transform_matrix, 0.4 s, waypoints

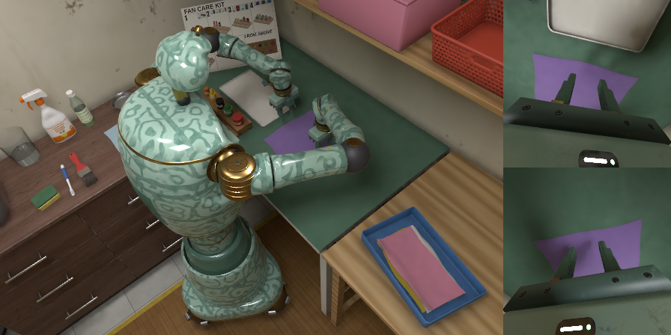R 488 -113 67, 1 3 -100, -100 2 0, 42. L 493 112 67, 0 -5 -100, 100 -2 1, 42. Base. Camera -168 -833 1237, 27 56 -79, 80 -59 -14
right matrix: -0.016 -1.000 0.005 0.488 -0.999 0.016 0.032 -0.113 -0.032 -0.005 -0.999 0.067; gripper: 0.042
left matrix: 0.018 1.000 0.005 0.493 0.999 -0.018 -0.049 0.112 -0.048 0.006 -0.999 0.067; gripper: 0.042
base: 0.000 0.000 0.000

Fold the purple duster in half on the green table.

right matrix: -0.016 -1.000 -0.001 0.488 -1.000 0.016 0.023 -0.113 -0.023 0.002 -1.000 0.014
left matrix: 0.018 1.000 0.005 0.494 0.999 -0.018 -0.040 0.112 -0.040 0.005 -0.999 0.034; gripper: 0.046
